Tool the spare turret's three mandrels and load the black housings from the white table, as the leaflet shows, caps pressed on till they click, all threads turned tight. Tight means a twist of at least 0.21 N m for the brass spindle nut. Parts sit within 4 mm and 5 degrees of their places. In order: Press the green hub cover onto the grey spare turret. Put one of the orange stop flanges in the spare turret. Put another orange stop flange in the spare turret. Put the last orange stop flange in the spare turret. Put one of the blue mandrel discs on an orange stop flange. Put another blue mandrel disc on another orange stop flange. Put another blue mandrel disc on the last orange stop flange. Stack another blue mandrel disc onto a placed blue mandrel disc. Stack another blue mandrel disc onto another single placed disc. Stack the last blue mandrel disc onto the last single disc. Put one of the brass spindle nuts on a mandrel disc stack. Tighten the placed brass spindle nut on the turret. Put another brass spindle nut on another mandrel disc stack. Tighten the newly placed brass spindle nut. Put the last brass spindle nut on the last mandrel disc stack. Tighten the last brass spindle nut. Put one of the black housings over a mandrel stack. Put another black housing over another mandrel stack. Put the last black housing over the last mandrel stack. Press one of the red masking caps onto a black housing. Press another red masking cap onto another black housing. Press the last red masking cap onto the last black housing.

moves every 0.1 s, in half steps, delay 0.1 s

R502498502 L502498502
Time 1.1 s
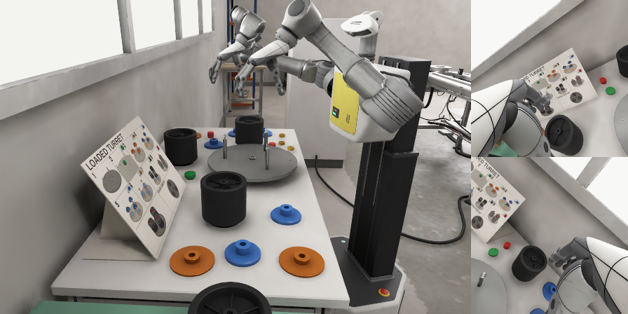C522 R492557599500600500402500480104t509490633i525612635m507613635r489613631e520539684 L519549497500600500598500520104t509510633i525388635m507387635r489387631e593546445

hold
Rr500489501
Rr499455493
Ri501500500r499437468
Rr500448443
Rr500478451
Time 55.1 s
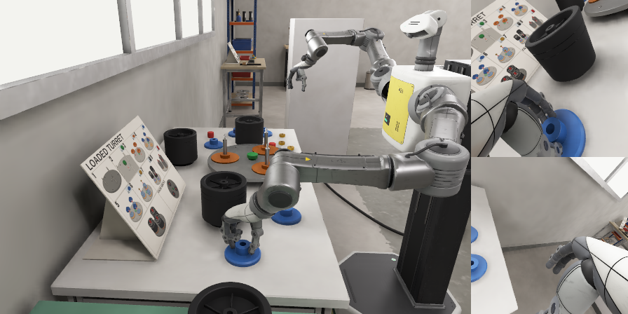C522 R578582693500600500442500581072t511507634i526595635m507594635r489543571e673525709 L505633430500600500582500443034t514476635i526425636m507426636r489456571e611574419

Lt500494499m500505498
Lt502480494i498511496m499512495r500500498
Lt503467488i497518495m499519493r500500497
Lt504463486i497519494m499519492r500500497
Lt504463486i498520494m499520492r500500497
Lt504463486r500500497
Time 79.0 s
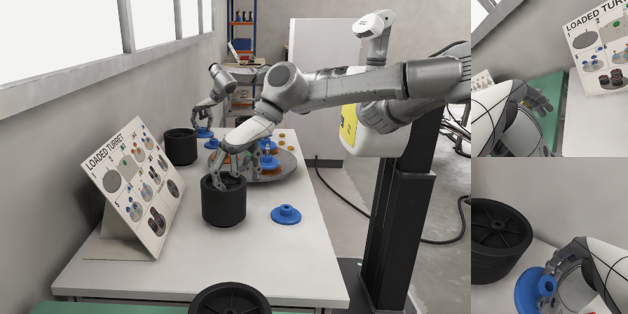C522 R467610609499600501405499531031t515526634i527573635m506574635r489547560e542565673 L502583421500600500587500550071t512492634i526406635m507406636r489456571e611522406

R583454436500486498500t503537486
R577452432498484498500t503537486
R566450423498484496500t503537486
R554448415500484498500t503537486
R539448406500484498500t503537486m501482493
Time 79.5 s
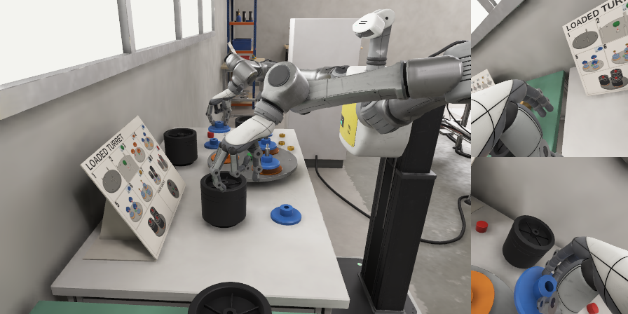C522 R484598591499600500402499518031t515526634i527573635m506574635r489547560e538558668 L502583421500600500587500550071t512492634i526406635m507406636r489456571e611522406

R529450401500484498500t502537486
R521452401500484498500t502537486i496481494
R517460407500486500500t502537486
R511490436498490500500t502537486e475502447
R508520468498494500500t502537486e487520473
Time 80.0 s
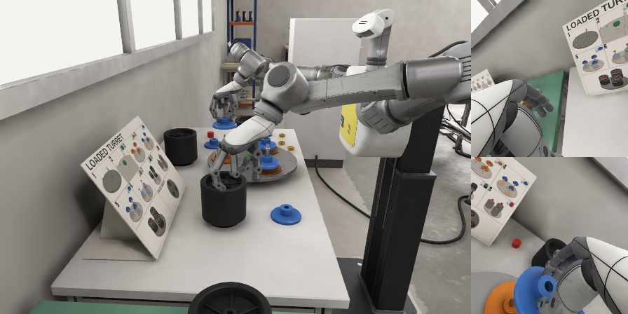C522 R489589567500600501400500506032t515526634i526573635m507574635r489547560e527553651 L502583421500600500587500550071t512492634i526406635m507406636r489456571e610522406

R504524492t502537486e494522490
Rt502537486
Rt502537486
Rt502537486
R502502500t502537486
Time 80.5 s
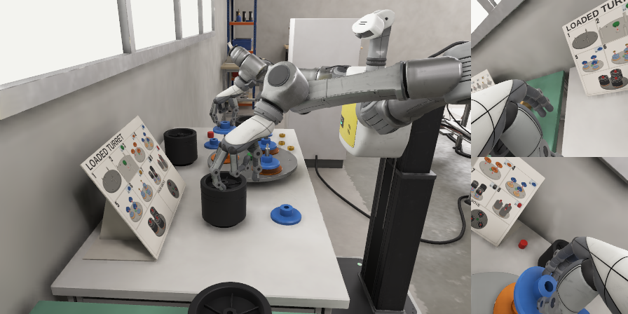C522 R490592565500600500400500505032t515526634i526573635m507574635r489547560e527555650 L502583421500600500587500550071t512492634i526406635m507406636r489456571e611522407

R500520502t502537486
R500540504500500502500t502537486
R502552504t502537486
R502558504t502537486
R502570502t502537486
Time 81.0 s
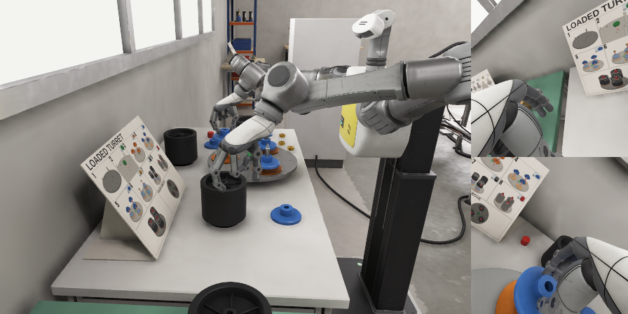C522 R489603566499600500400499505032t515526634i525573635m507574635r489547560e527561651 L502583421500600500587500550071t512492634i526406635m507406636r489456571e611522406

R502578500t502537486
R504566500500500500500t502538486
R504544500t502537486
R502520500t502537486e502524500
Rt502537486e500512496
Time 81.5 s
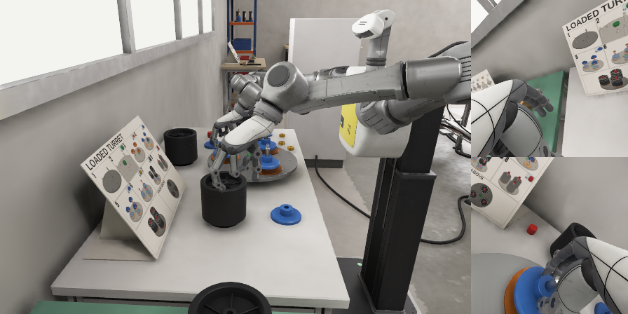C522 R489617566499600501400499505032t515526634i525573635m507574635r489547560e528569651 L502583421500600500587500550071t512492634i526406635m507406636r489456571e611522407

Rt502537486
Rt502537486
Rt501529491i498486496m499486495
R502500500t500510498i499495499m500495499
R502498500t500499500i500501500m501500500
R502494500m500501500
R504488500i500501500m500501500
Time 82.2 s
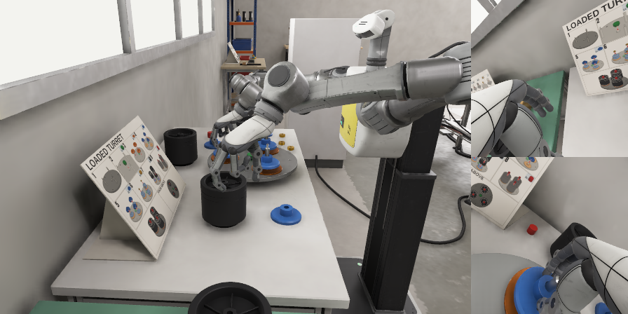C522 R489617566499600501400499505035t514524634i525574635m508575636r489547560e528569651 L502583421500600500587500550071t512492634i526406635m507406636r489456571e611523406

R504466500t500500499i500501500
R502440502t500498500i500503500m500502500
R502414504t499494500i500506500m500506499r500499503
R502400506t499493500i500509500m500509500r500497506
R497404524500504500500t499492500i500511500m500510500r500497507e504452508
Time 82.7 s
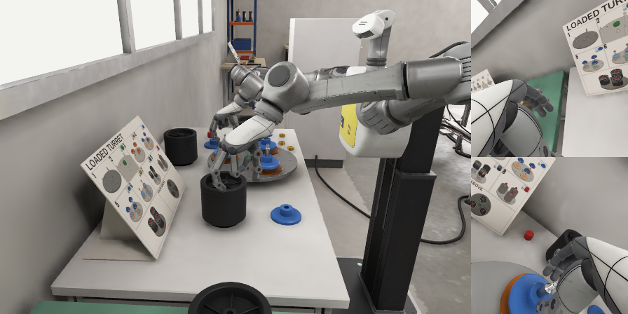C522 R489603566499600500400499505044t514520634i525580635m507581635r489546562e527559651 L502583421500600500587500550071t512492634i526406635m507406636r489456571e611522406

R492420546500510500500t499491500i500511500m500510500r500498507
R484460573500516500500t498491500i500511500m500510500
R479500593500518500500i500506500m500506500r500500503
R477526601500520500500
R477534601500520500500
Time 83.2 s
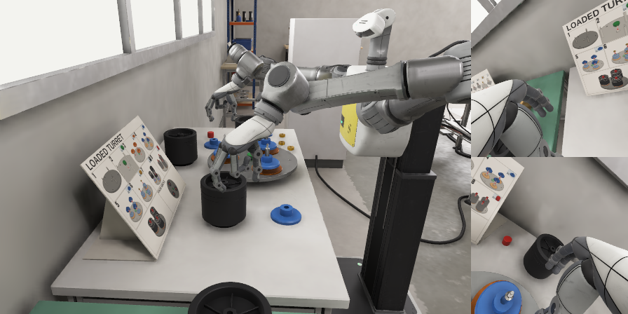C522 R485592582499600500401499517071t512508634i526595636m507595635r489543571e534555663 L502583421500600500587500550071t512492634i526406635m507406636r489456571e610522406

R477534597500520500500
R477534597500520500500e536524550
R477534597500520500500
R477536599500522500500
R477534601500522500500
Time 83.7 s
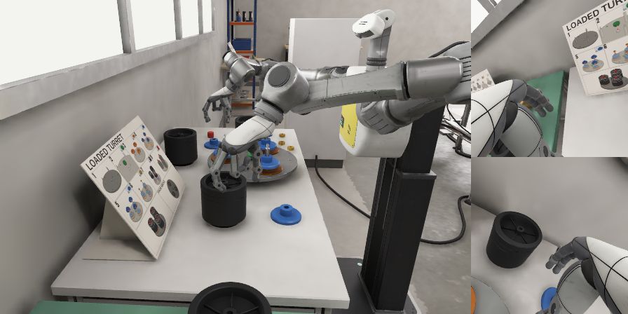C522 R479601607500600500406500534071t512507634i526595636m507595635r489544571e545560677 L502583421500600500587500550071t512492634i526406635m507406636r489456571e611522407

R479536599500520500500
R481540593500518500500
R482544583500518500500
R487546555502512502500
R495542528
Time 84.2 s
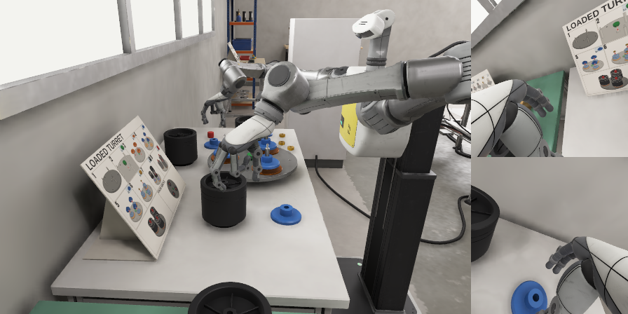C522 R473612631501600500413501550071t512507634i526595636m507595635r489544571e553564685 L502583421500600500587500550071t512492634i526406635m507406636r489456571e611522406

R502526506
hold
hold
hold
R502498502
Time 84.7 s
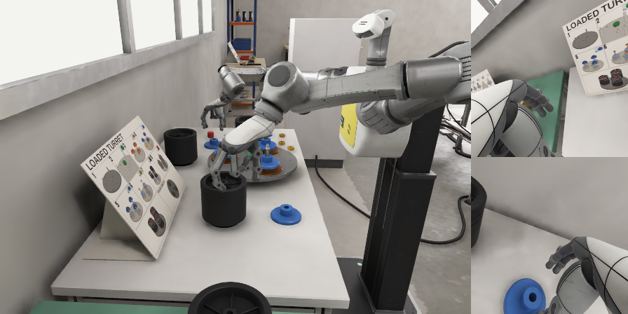C522 R473617632500600501414500550071t512507634i526595636m507595635r489544571e553565685 L502583421500600500587500550071t512492634i526406635m507406636r489456571e611522406

hold
R502510502t501504500i500497500m500496500
R502530502498500500500t501508500i500493500m500493500
R502548502t502511500i500491500m500490500
R502560504t502511500i500490500m500490500
R502558504500502500500t502510500i500490500m500489500
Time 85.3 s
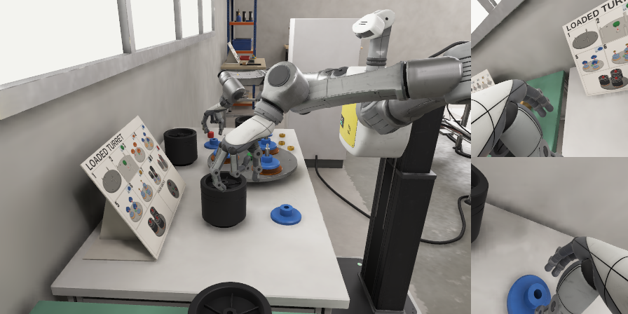C522 R473626633500600500414500550050t513518634i526585636m507584636r489544571e554569685 L502583421500600500587500550071t512492634i526406635m507406636r489456571e611522406

R504548502t501509500i500489500m500489500
R502528500t501509500i500489500m500489500
R502512500t499496500m500498500
Rt501511497i499495498m499494497r500500499
Rt502527492i498490497m499489495r500500497
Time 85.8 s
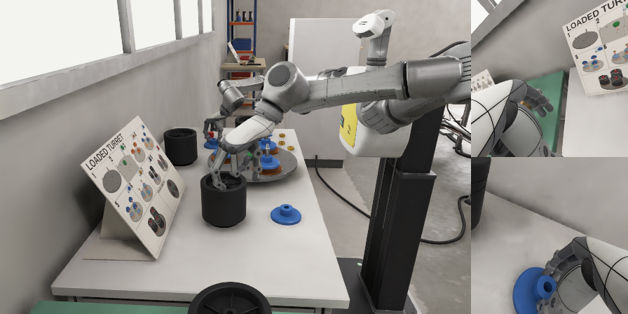C522 R473633633500600500414500551035t514523634i526573636m507574635r489544571e554573685 L502583421500600500587500550071t512492634i526406635m507406636r489456571e611522406

Rt504539486i498486495m499485493
Rt504537487r500500497
Rt504537487i498482495m500482494r500500497
Rt502530491i498486497m500486496r500500497
Rt502526492i498488497m500487496r500500497
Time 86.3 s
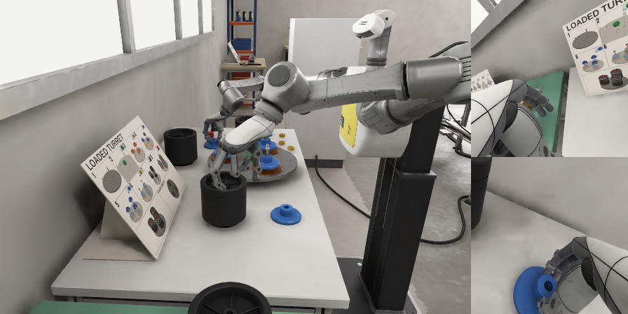C522 R473633633500600500414500551032t515526634i526574635m507574635r489544566e554573685 L502583421500600500587500550071t512492634i526406635m507406636r489456571e611522406

Rt502530491i498486496m499485495r500501497
R502486500t503533488i498484495m499484494r500501497
R504462498500498500500t504537486i498482494m499482493r500501497
R507440478500494500500t503537486r500501498
R515432447500488500500t503533489i498484495m500484494
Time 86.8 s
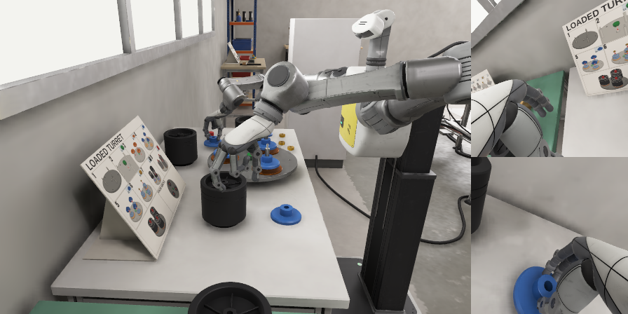C522 R473627631500600500413500550031t515526634i526574635m506574635r489545561e553569685 L502583421500600500587500550071t512492634i526406635m507406636r489456571e611522406

R522436423500484500500t503536487i497482495m500482493r500502499e469486472
R524440413500482500500t503537486
R522444411500482500500t503537486
R522444411498482500500t503537486
R524444411498482498500t503537486
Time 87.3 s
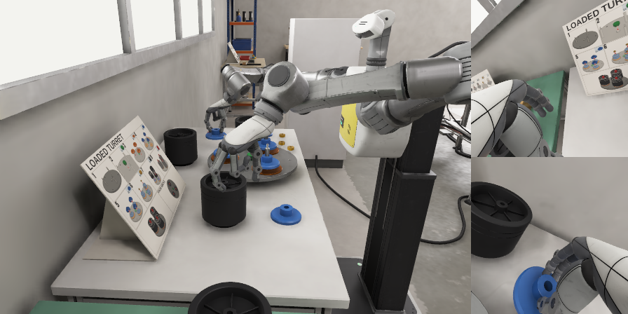C522 R478612609500600500407500536032t515526634i526574635m507574635r489547560e545565677 L502583421500600500587500550071t512492634i526406635m507406636r489456571e611522406

R524444413500482500500t503536486
R524444413500482500500t503536486
R524444413500480500500t503536487
R524444413500480500500t503536487
R524446413498482500500t503536487
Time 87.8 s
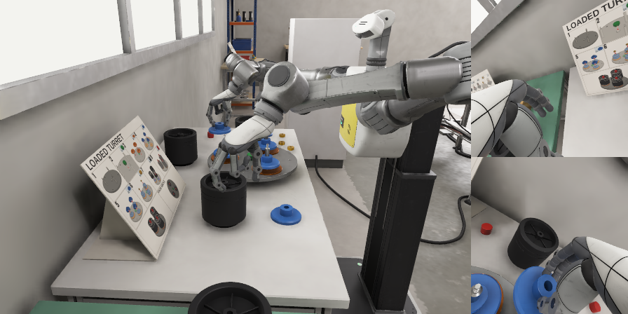C522 R484598586500600500402500519032t515526634i526574636m507574635r489547560e535558664 L502583421500600500587500550071t512492634i526406635m507406636r489456571e611522406

R524448413498482498500t503536487i497482494e463484436
R524452415500482500500t503536487
R519472431500486500500t503536487
R514506459500490500500t503536486
R507522486t503536486
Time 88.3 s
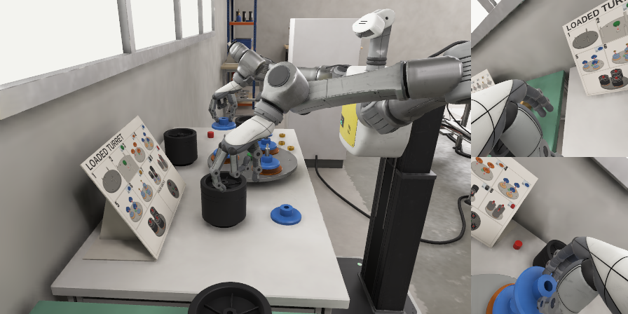C522 R489590566500600501400500506032t515526634i525574635m507574635r489547560e527554650 L502583421500600500587500550071t512492634i526406635m507406636r489456571e610522406

R504514500t503536486
Rt503536486
R504498502498500500500t502536487
Rt502536487
Rt502536487
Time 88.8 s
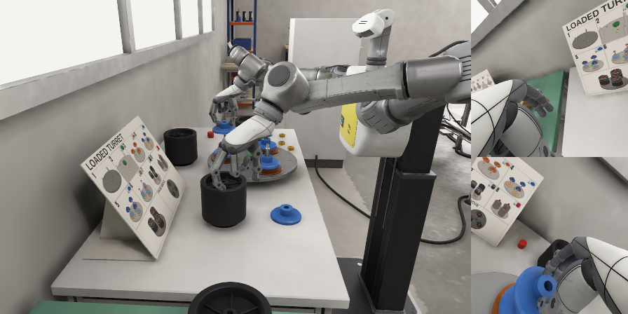C522 R489592566500600500400500505032t515526634i525574635m507574635r489547560e527555650 L502583421500600500587500550071t512492634i526406635m507406636r489456571e611522406

R502510502500500502500t502536486
R504530502502500504500t502536486
R504550502t502536486
R504558502t502536487
R502558502t502536487
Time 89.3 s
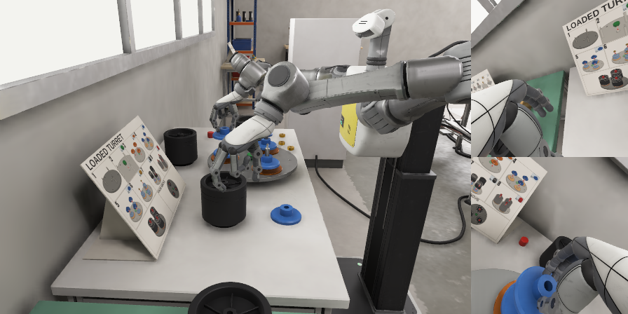C522 R489602566499600501400499505032t515526634i525574635m507574635r489547560e527560651 L502583421500600500587500550071t512492634i526406635m507406636r489456571e611522406

R502548502t502536486
R502532500t502536486
R502514500t502536486i498482494
Rt502537486
Rt502536486
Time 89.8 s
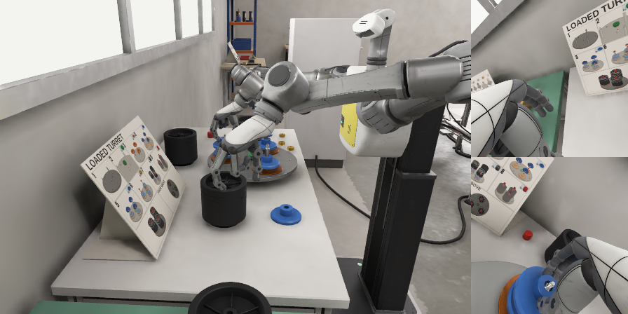C522 R489608566499600501400499506031t515526634i526574635m507574635r489547560e528564651 L502583421500600500587500550071t512492634i526406635m507406636r489456571e610522406

Rt502536487
R502502500t500519495i499491498m500491497
R502500500t500501500i500500501m500499500
R502496500t500499500i500501500m500501500
R502494500
R502478502i500501500m500501500
R504454502t500500499i500501500e498482496
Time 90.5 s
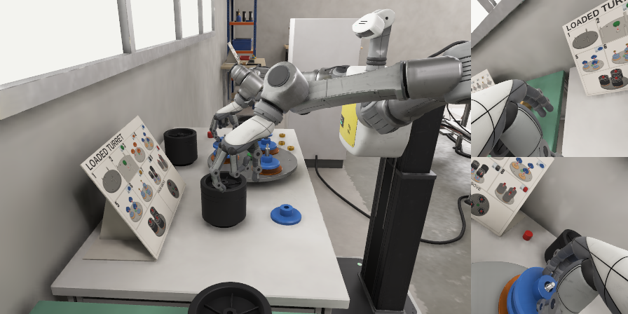C522 R489607566499600501400499505036t514523634i526576635m507576636r489547560e527563651 L502583421500600500587500550071t512492634i526406635m507406636r489456571e611522406

R507436488500498500500t499496500i500505500m500504500r500500501e491474484
R510434464500492500500t499493500i500508500m500508500r500498505
R511450436500488500500t499491501i500510500m500510500r500499505
R514478417498484498500t499491500i500511500m500510500r500499506
R516498417498484498500t498491500i500511500m500510500r500499505
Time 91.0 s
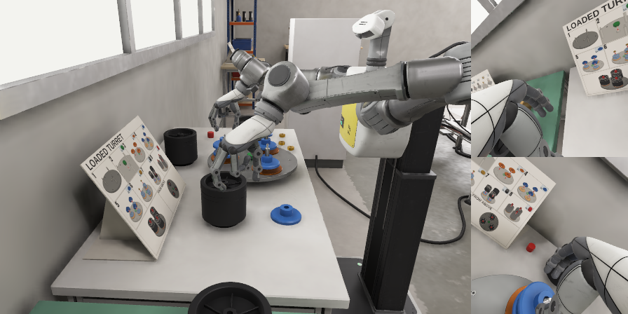C522 R491594554499600500400499498056t513515634i526587636m507587636r489546566e523556641 L502583421500600500587500550071t512492634i526406635m507406636r489456571e611523406

R513502435500486500500t499493500i500508500m500508500r500498505
R510502462500492500500
Ri500501500r500499502
R504498500t500499500
hold
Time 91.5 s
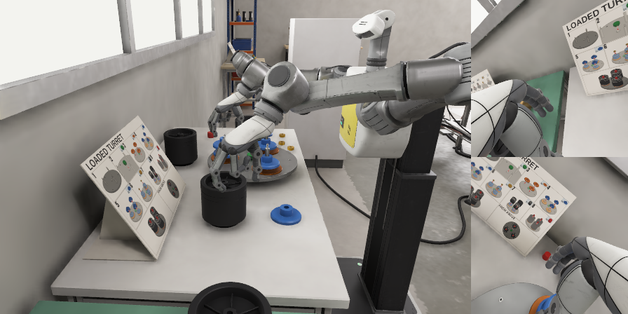C522 R493595544500600500400500491071t512507634i526595636m507595636r489543571e521556633 L502583421500600500587500550071t512492634i526406635m507406636r489456571e611523406

hold
B498502500
B492508500
B482517500
B473526500
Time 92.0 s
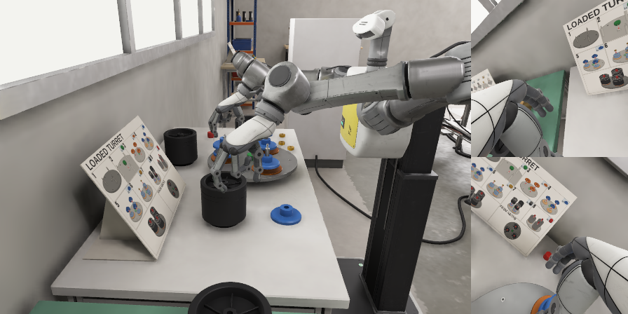C522 R495595541500600500400500491072t511507634i526595636m507595636r489543571e525556629 L505583418500600499587500550071t512492634i526406635m507406636r489456571e614522403

B465534500
B459540500
B454544500
B453546500
B453546500
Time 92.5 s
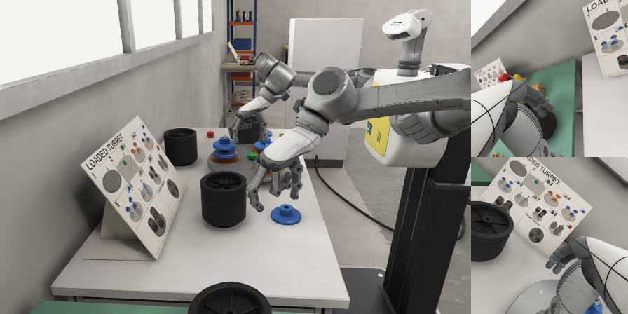C522 R516595519500600500400500491072t511507634i526595636m507595636r489543571e545556608 L526583395500600500587500550071t512492634i526406635m507406636r489456571e634522381

B455543500
B459539500
B466533500
B474525500
B483516500
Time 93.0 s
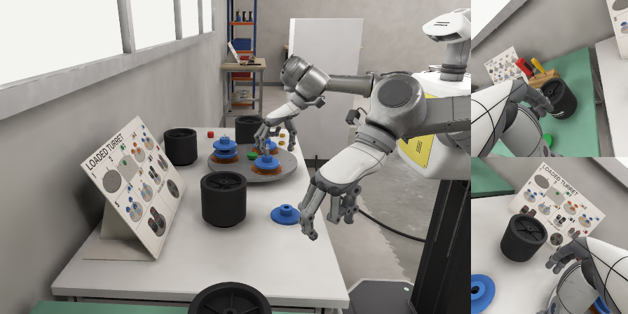C522 R535595499500600500400500491072t511507634i526595636m507595636r489543571e564556588 L545583375500600500587500550071t512492634i526406635m507406636r489456571e652523361

hold
hold
hold
R505516484500496500500 B500500500
R512532463500494500500
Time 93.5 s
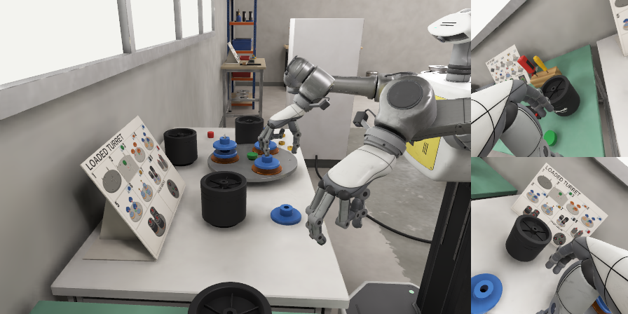C522 R536596497500600500400500490072t511507634i526595636m507595636r489543571e565557586 L545583375500600500587500550071t512492634i526406635m507406636r489456571e654523360

R513550445500490500500
R509564440500488502500
R507570438498486502500
R507566442498488500500
R508550454498490500500e500540460
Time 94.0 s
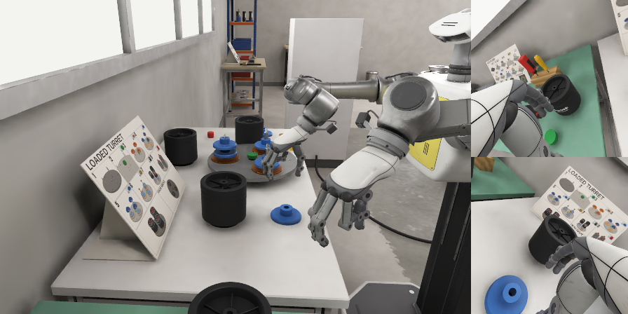C522 R538612481501600500402501480072t511507634i526595636m507595636r489543571e563565574 L546583374500600500587500550071t512492634i526406635m507406636r489456571e654523360

R508534468
R505516484498496502500
hold
R502498502
hold
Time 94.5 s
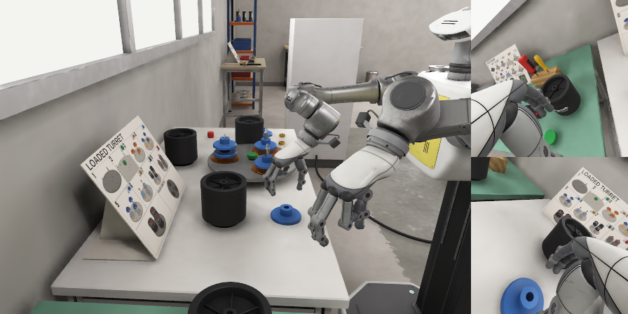C522 R538617476500600500403500477072t511507634i526595636m507595636r489543571e563569571 L546583374500600500587500550071t512492634i526406635m507406636r489456571e654522360

R502502502t500502500i500499500m500498500
R504518500t501505500i500496500m500495500
R506538498t501508500i500492500m500491500
R506554498t502510500i500490500m500490500
R504562498500500500500t502511500i500489500m500489500
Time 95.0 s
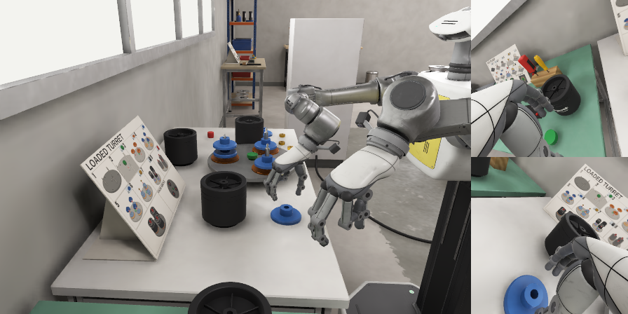C522 R539624476500600500403500477055t513515634i526587636m507586636r489543571e564573570 L546583374500600500587500550071t512492634i526406635m507406636r489456571e654522360

R504554500t502510500i500489500m500489500
R504538502t501509501i500489500m500489500
R504518502t501509501i500490500m500490500
Rt500497500m500499500
Rt501513496i499493498m500493497r500500499
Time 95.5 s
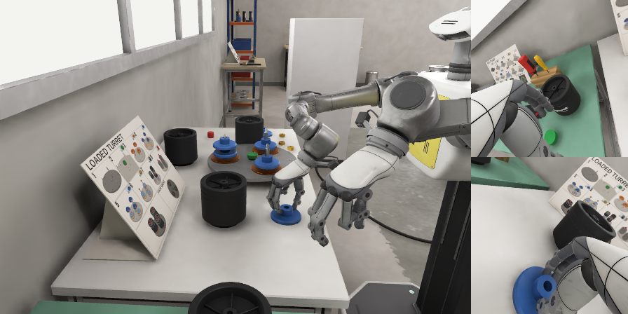C522 R539633476500600500403500477035t514523635i526574636m507574636r489543571e565577570 L546583374500600500587500550071t512492634i526406635m507406636r489456571e654522360

R502502502t503528491i498488496m500487494r500500497
Rt504535488i497486495m499485494
Rt503533489r500500497
Rt503534488i497483495m499485494r500500497
Rt503534488r500500497
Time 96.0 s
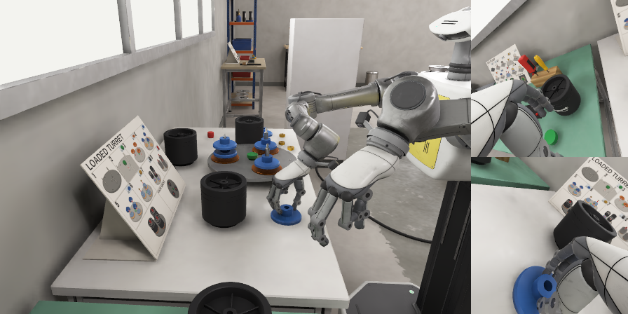C522 R539633476500600500403500477031t515526634i525574635m506572635r489543567e565578570 L546583374500600500587500550071t512492634i526406635m507406636r489456571e654522360

Rt503535487i498482494m500484493r500500497
R502494502t503536487r500501497
R502472502t503536486i498481494r500501497e498492496
R502444506500502500500t503536486r500501497e496478500
R499422524500504500500t503536486r500501498e495462514
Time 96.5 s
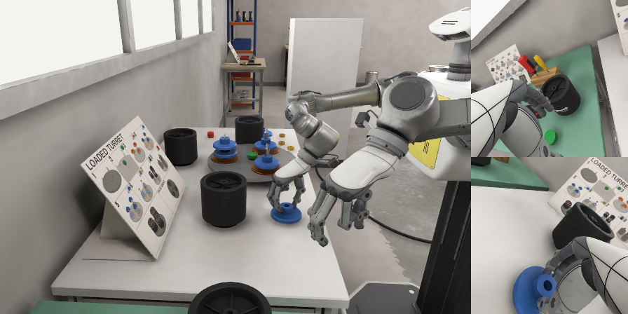C522 R539628476500600500403500478031t515526634i526574635m506572635r489544562e564576570 L546583374500600500587500550071t512492634i526406635m507406636r489456571e654522360

R496414546500508500500t503536487m500483493
R491424568500512500500t503536487r500502499
R488436586500516500500t503536486
R487446594500518500500t503536486
R487448596500520500500t503536486e513474571
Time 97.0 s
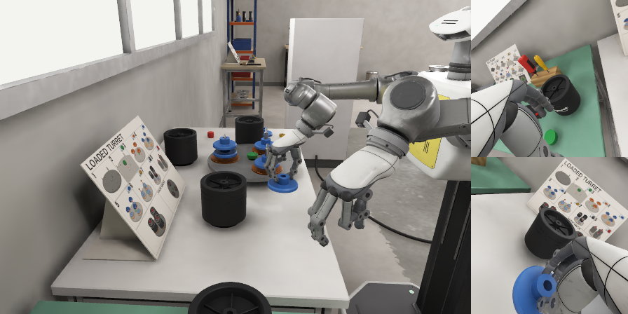C522 R537610493500600499401500489031t515526634i526574635m507572635r489547560e565564585 L546583374500600500587500550071t512492634i526406635m507406636r489456571e654521360

R487450596502520500500t503536486e517478567 Le494506498
R487450594502518498500t503536486
R485448595502518498500t503536486
R487452597502518498500t503536487
R487450596500518500500t503536487
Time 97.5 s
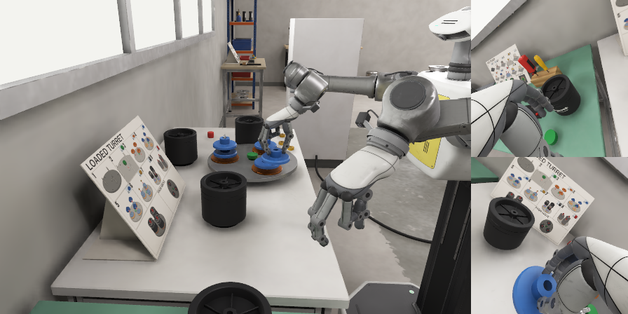C522 R533598518500600500400500505031t515526634i526574635m507572635r489547560e571557603 L546583374500600500587500550071t512492634i526406635m507406636r489456571e654521360

R487450596500518500500t503536487
R487454596502518500500t503536487e531480556
R488464590502518500500t503536487
R493494562500512500500t503536487
R496520532500506500500t503536487
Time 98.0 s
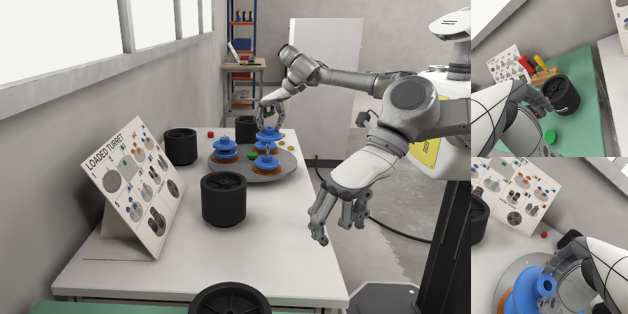C522 R529589540500600499402500520031t515526634i526574635m507572635r489547560e579553618 L546583374500600500587500550071t512492634i526406635m507406636r489456571e654522360

R500522510t503536487
R502508502t503536487m499484494
Rt503536487
Rt503536487
Rt503536487
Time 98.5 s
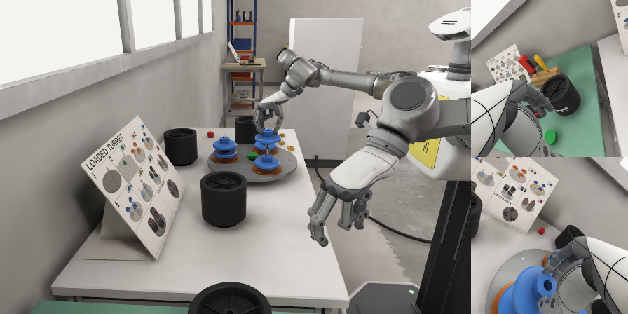C522 R529592541500600500402500521031t515526634i526574635m506573635r489547560e580554619 L546583374500600500587500550071t512492634i526406635m507406636r489456571e654522360

Rt503536487
R500508502t502536487
R500530500500500502500t502536487
R502548500t502536487
R502558500t502536487
